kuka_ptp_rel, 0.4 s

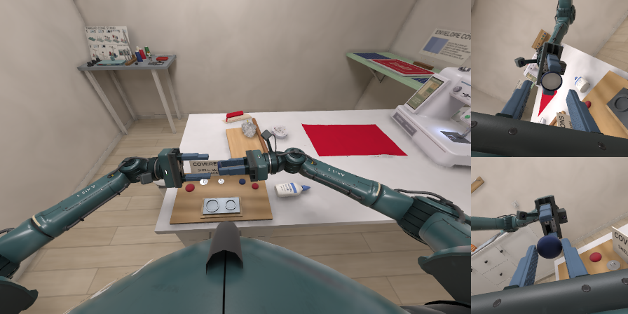R joints 43 41 -63 101 -40 39 -66, 417 17 202, -2 100 -7, 94 0 -34, 37. L joints 31 48 -47 100 -35 52 -163, 421 70 204, 0 -100 0, -33 0 -94, 54. Torso joints 388. Base. Camera 110 -4 558, 70 -3 -71, -5 -100 0

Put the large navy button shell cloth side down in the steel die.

R: PTP_REL {A1 -1.73, A2 -0.88, A3 1.73, A4 -0.46, A5 1.99, A6 0.43, A7 -1.89}
R: GRIP(33.2)
L: PTP_REL {A1 -0.55, A2 -0.56, A3 1.01, A4 0.25, A5 -1.17, A6 0.08, A7 1.02}
SET_torso({t1 -1.1})
